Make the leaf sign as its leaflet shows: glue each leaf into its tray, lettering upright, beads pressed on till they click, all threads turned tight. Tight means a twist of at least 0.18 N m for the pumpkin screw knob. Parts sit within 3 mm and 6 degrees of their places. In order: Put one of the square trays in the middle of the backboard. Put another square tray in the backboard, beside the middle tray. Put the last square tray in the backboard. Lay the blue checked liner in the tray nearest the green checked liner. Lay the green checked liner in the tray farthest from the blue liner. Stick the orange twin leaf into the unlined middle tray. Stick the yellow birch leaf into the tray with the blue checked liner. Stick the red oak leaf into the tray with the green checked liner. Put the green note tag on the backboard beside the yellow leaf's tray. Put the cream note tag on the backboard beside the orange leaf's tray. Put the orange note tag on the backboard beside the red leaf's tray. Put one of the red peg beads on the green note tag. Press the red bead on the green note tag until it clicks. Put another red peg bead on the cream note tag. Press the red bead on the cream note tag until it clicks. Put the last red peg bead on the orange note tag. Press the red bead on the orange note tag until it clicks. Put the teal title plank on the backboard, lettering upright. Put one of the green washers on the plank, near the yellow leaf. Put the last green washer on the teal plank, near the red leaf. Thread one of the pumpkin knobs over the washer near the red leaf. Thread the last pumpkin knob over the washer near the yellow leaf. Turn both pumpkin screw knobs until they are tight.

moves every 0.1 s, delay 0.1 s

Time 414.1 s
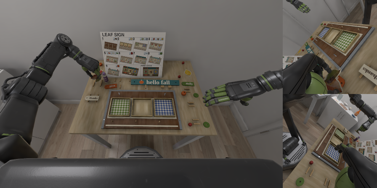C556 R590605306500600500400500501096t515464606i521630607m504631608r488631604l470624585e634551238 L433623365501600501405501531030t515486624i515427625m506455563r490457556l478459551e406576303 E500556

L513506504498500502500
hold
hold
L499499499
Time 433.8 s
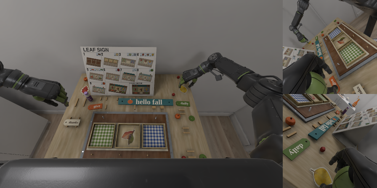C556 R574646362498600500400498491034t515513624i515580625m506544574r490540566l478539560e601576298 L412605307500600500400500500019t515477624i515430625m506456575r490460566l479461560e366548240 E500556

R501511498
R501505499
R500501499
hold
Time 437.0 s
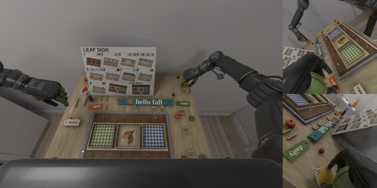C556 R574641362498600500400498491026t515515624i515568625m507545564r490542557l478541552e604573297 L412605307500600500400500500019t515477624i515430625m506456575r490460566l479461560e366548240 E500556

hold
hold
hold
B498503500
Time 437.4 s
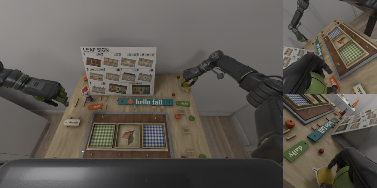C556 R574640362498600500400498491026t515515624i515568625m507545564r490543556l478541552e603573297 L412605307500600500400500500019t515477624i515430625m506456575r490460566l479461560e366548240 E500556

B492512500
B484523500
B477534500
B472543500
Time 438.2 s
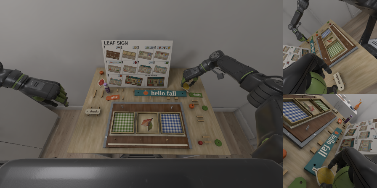C556 R574640363498600500400498491026t515515624i515568625m507545564r490543556l478541552e604573298 L412605307500600500400500500019t515477624i515430625m506456575r490460566l479461560e367548240 E500556

B481529500
B489517500
R504501501
hold
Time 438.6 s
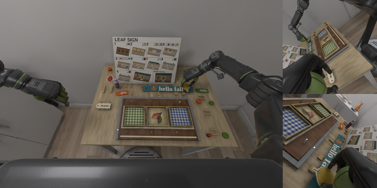C555 R575640363498600500400498491026t515515624i515568625m507545564r490543556l478541552e605574298 L413605307500600500400500500019t515477624i515430625m506456575r490460566l479461560e368548241 E500556

hold
hold
hold
hold
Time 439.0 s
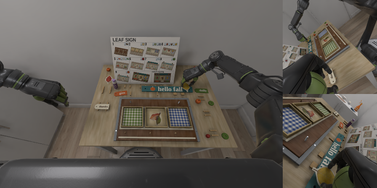C556 R574641362498600500400498491026t515515624i515568625m507545564r490543556l478541552e603573297 L411605307500600500400500500019t515477624i515430625m506456575r490460566l479461560e366548239 E500556

hold
hold
hold
R491498499500502500500
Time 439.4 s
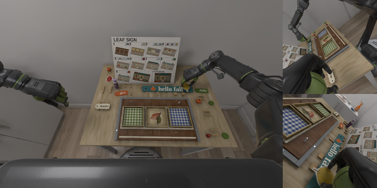C556 R574640362498600500400498491026t515515624i515568625m507545564r490543556l478541552e603573297 L412605307500600500400500500019t515477624i515430625m506456575r490460566l479461560e366548240 E500556

R479495499500503500500
R467493500500505500500
R457491501500507500500
R452491500500507500500e495496506
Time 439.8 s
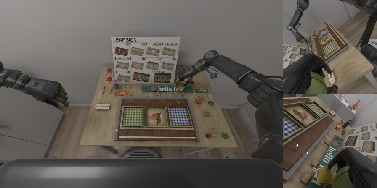C556 R560638363498600500400498499026t515515624i515568625m507545564r490543556l478541552e604573297 L412605307500600500400500500019t515477624i515430625m506456575r490460566l479461560e366548240 E500556

R451491500500507500500
R451491501501508500500
R450490501501508500500
R450490500500508500500e484496512
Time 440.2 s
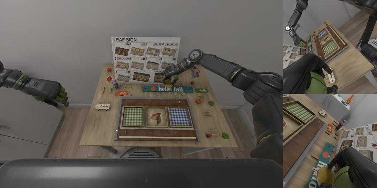C556 R538634364499600500401499510026t515515624i515568625m507545564r490543556l478541552e599572301 L412605307500600500400500500019t515477624i515430625m506456575r490460566l479461560e366548240 E500556

R451491500500508500500e481494514
R451491501500508501500e478494515
R451491501500508501500e476493515
R451490500501508500500
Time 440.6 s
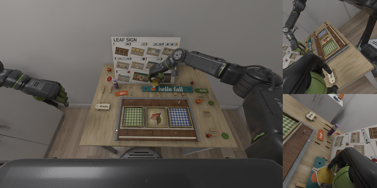C556 R516631364499600500403499522026t515515624i515568625m507545564r490543556l478541552e590569307 L412605307500600500400500500019t515477624i515430625m506456575r490460566l479461560e366548240 E500556

R451490500501508500500
R451490500500508500500
R451491501500508500500e464490513
R452491501500508500500e461489512
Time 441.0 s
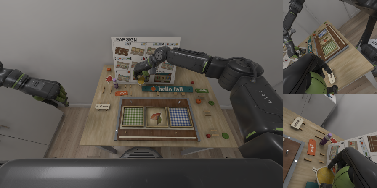C556 R494627365499600500406499534026t515515624i515568625m507545564r490543556l478541552e576565314 L412605307500600500400500500019t515477624i515430625m506456575r490460566l479461560e367548240 E500556

R452490501500508500500e458491510
R452491500501507500500e457492507
R451490500501507500500
R453491500500508500500
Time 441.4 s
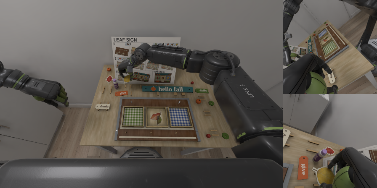C556 R472624366500600500410500544026t515515624i515568625m507545564r490543556l478541552e557561317 L412605307500600500400500500019t515477624i515430625m506456575r490460566l479461560e367548240 E500556

R458492500501507500500e458505497
R471499500501505500500e469512495
R485506500e480514495
R495505500e489509497
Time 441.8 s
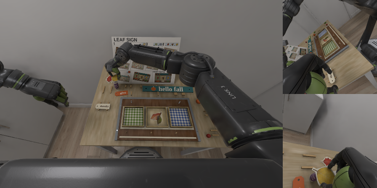C556 R458624366500600500414500551026t515515624i515568625m507545564r490543556l478541552e544565315 L412605307500600500400500500019t515477624i515430625m506456575r490460566l479461560e367548240 E500556

Re497503498
hold
hold
R500499498500501500500
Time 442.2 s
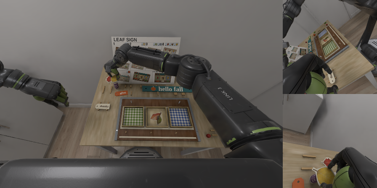C556 R458624366500600500414500551026t515515624i515568625m507545564r490543556l478541552e543565315 L412605307500600500400500500019t515477624i515430625m506456575r490460566l479461560e367548240 E500556

hold
R501500499499500501500
R501503501496500501500
R501506501495500501500
